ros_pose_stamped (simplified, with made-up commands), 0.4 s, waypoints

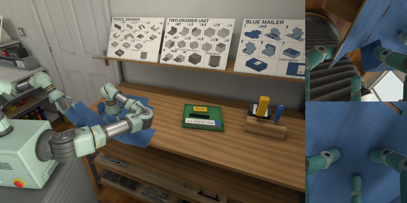R 449 -265 16, 1 0 -100, -96 28 -1, 51, tips 0 -37 146, 27 16 145, -28 16 145. L 433 20 109, -15 -51 -85, 71 -66 27, 61, tips 0 38 146, 34 -20 147, -32 -19 146. Base. Camera -417 -634 738, 84 12 -53, 11 -99 -4
right_pose: {position: {x: 0.4485, y: -0.2651, z: 0.0162}, orientation: {x: -0.600, y: 0.800, z: -0.005, w: 0.005}}
right_gripper: {position: 0.0506}
right_thumb: {thumb_x: 0.0000, thumb_y: -0.0366, thumb_z: 0.1461}
right_index: {index_x: 0.0272, index_y: 0.0159, index_z: 0.1448}
right_middle: {middle_x: -0.0275, middle_y: 0.0161, middle_z: 0.1449}
left_pose: {position: {x: 0.4333, y: 0.0204, z: 0.1093}, orientation: {x: 0.894, y: 0.354, z: -0.171, w: 0.217}}
left_gripper: {position: 0.0605}
left_thumb: {thumb_x: 0.0000, thumb_y: 0.0377, thumb_z: 0.1464}
left_index: {index_x: 0.0339, index_y: -0.0202, index_z: 0.1466}
left_middle: {middle_x: -0.0325, middle_y: -0.0190, middle_z: 0.1465}
base: {forward: 0.0000, left: 0.0000, turn_left: 0.000}

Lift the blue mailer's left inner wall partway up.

right_pose: {position: {x: 0.4458, y: -0.2648, z: 0.0065}, orientation: {x: -0.602, y: 0.799, z: 0.002, w: -0.003}}
right_gripper: {position: 0.0578}
right_thumb: {thumb_x: 0.0000, thumb_y: -0.0367, thumb_z: 0.1466}
right_index: {index_x: 0.0314, index_y: 0.0183, index_z: 0.1465}
right_middle: {middle_x: -0.0319, middle_y: 0.0190, middle_z: 0.1466}
left_pose: {position: {x: 0.4071, y: -0.0698, z: 0.1770}, orientation: {x: 0.894, y: 0.354, z: -0.171, w: 0.217}}
left_gripper: {position: 0.0590}
left_thumb: {thumb_x: 0.0000, thumb_y: 0.0385, thumb_z: 0.1468}
left_index: {index_x: 0.0324, index_y: -0.0188, index_z: 0.1464}
left_middle: {middle_x: -0.0327, middle_y: -0.0192, middle_z: 0.1465}
